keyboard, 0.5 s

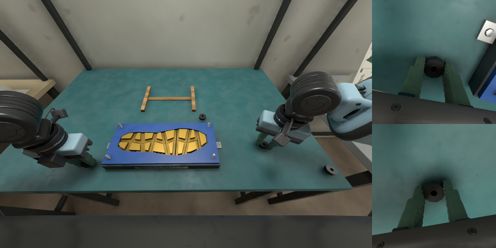R 266 373 209, 1 100 -1, -90 1 43, 27. L -310 372 145, 0 100 0, 100 0 8, 26. Base. Head 0 52. Camera 389, 0 78 62, 100 0 0

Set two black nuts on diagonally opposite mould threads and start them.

R> a24 r49 w8 q10 x13 L> d12 r45 w1 q12 x13
